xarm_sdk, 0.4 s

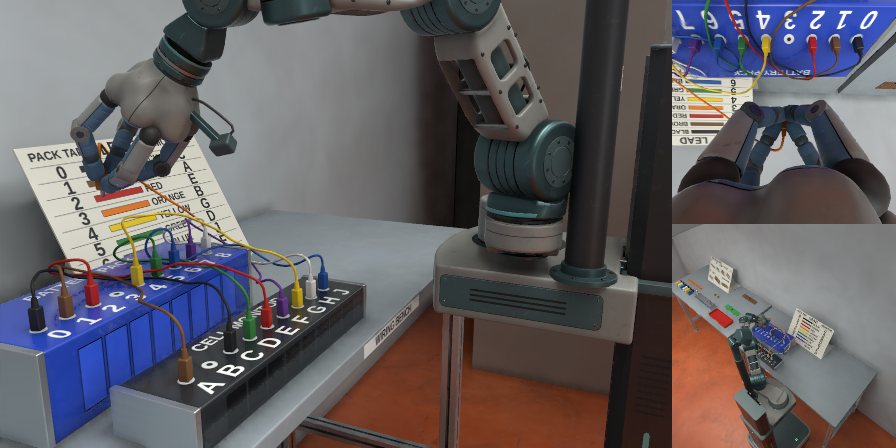R 454 524 254, 64 8 -77, 47 75 46, 5, tips 0 -7 156, 10 0 157, 0 17 154, -17 0 155. Base. Camera -119 1043 360, 45 -87 -23, -89 -46 -1
arm.set_servo_cartesian([454.2, 524.3, 253.6, 148.9, 26.2, 133.2])
arm.set_gripper_position(27)
arm.move_thumb(0.0, -6.7, 156.5)
arm.move_index(9.8, 0.0, 157.2)
arm.move_middle(0.0, 17.3, 154.3)
arm.move_ring(-16.7, 0.0, 154.9)
base.move(0.0, 0.0, 0.0)

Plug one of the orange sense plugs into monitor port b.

arm.set_servo_cartesian([438.3, 532.8, 176.5, 148.7, 26.1, 133.3])
arm.set_gripper_position(0)
arm.move_thumb(0.0, 14.3, 142.2)
arm.move_index(-23.0, 0.0, 133.1)
arm.move_middle(0.0, -9.0, 137.7)
arm.move_ring(10.5, 0.0, 136.9)
